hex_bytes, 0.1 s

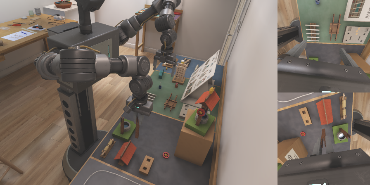R 36 631 619, 1 100 -1, -92 1 39, 13. L 184 570 987, 0 100 0, 83 0 -55, 110. Base. Camera 823, 4 60 80, 100 -6 0

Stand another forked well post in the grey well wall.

7278B9805800800800EF8800800800800800800000800800800
